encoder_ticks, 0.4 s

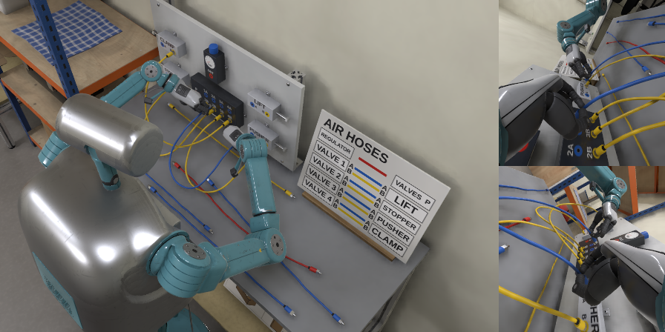R joints 56 7 -49 88 51 -56 -36, 554 92 145, 43 23 -87, 8 95 29, 0, tips 18 37 106, 19 54 108, 6 45 62. L joints 44 45 -18 94 94 -71 -70, 554 248 178, 44 -23 -87, -9 95 -30, 0, tips 17 -37 106, 19 -53 108, 7 -45 62. Torso joints 300. Base. Camera -196 -692 1337, 46 45 -77, 70 -72 0
2689,2131,1494,3053,2632,1407,1635,0,18,37,106,19,54,108,6,45,62,2549,2565,1843,3114,3115,1242,1247,0,17,-37,106,19,-53,108,7,-45,62,300,0,0,2048

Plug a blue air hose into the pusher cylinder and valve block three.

2690,2102,1484,2957,2650,1462,1574,0,18,42,103,19,49,105,6,45,62,2562,2529,1822,3046,3101,1248,1188,0,18,-42,104,20,-48,105,7,-45,62,300,0,0,2048
